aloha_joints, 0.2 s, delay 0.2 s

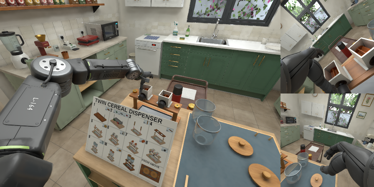R joints 74 67 -41 94 88 -69 35, 574 -330 453, 20 50 -84, 98 -8 19, 26, tips 12 20 104, 20 58 105, 5 59 106, -8 34 55, -18 32 50. L joints 105 41 -121 72 77 -30 41, 716 266 260, 22 -3 -98, -97 10 -22, 81, tips 13 26 94, 17 -105 94, 3 -104 96, -10 -105 92, -24 -101 75. Torso joints 850. Base. Head 25 36. Camera 134 37 656, 73 34 -59, 42 -91 0
[1.839, 0.707, -2.112, 1.256, 1.346, -0.522, 0.712, 1.00, 0.013, 0.026, 0.094, 0.017, -0.105, 0.094, 0.003, -0.104, 0.096, -0.010, -0.105, 0.092, -0.024, -0.101, 0.075, 1.295, 1.175, -0.711, 1.635, 1.536, -1.200, 0.611, 0.32, 0.012, 0.020, 0.104, 0.020, 0.058, 0.105, 0.005, 0.059, 0.106, -0.008, 0.034, 0.055, -0.018, 0.032, 0.050, 0.850, 0.000, 0.000, 0.000, 0.433, 0.629]

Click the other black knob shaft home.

[1.839, 0.720, -2.122, 1.230, 1.397, -0.504, 0.648, 1.00, 0.013, 0.026, 0.094, 0.017, -0.105, 0.094, 0.003, -0.105, 0.096, -0.010, -0.105, 0.092, -0.025, -0.101, 0.075, 1.294, 1.176, -0.711, 1.637, 1.536, -1.199, 0.612, 0.32, 0.012, 0.019, 0.104, 0.020, 0.058, 0.105, 0.006, 0.059, 0.106, -0.009, 0.034, 0.056, -0.017, 0.032, 0.050, 0.851, 0.000, 0.000, 0.000, 0.433, 0.629]
